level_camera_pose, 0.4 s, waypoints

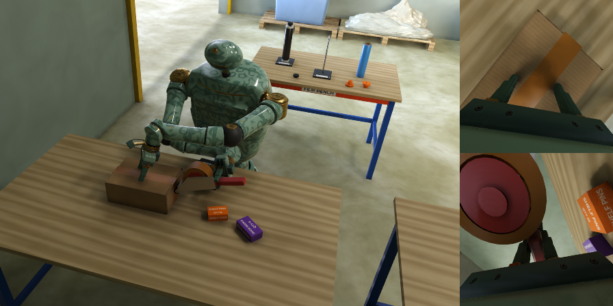R -4 1002 1246, -25 -1 -97, 24 97 -7, 22. L -318 1030 1334, -34 94 -7, -20 0 98, 74. Base. Camera 1149, 3 57 82, 100 -5 0
R499750562475499403524597493022 L420757584466594493480500598074 B500500500

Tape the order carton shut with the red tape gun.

R499751561475499403522597494001 L421758584466594493480500598075
